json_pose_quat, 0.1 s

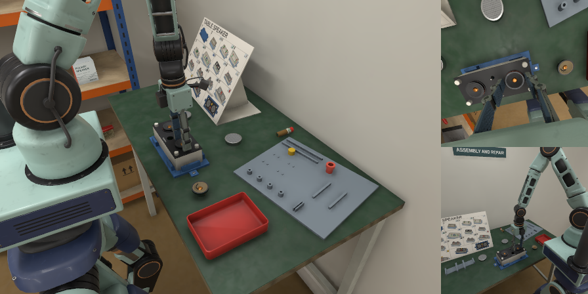R 308 195 88, 1 0 -100, 7 -100 0, 54. Base. Camera 119 -537 635, 31 72 -62, 91 -42 -3
{"arm": {"position": [0.308, 0.195, 0.088], "rotation": [0.000, 0.999, 0.036, 0.003], "gripper": 0.054}, "base": [0.000, 0.000, 0.000]}

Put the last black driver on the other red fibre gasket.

{"arm": {"rotation": [0.001, 0.999, 0.037, 0.003], "gripper": 0.062}}
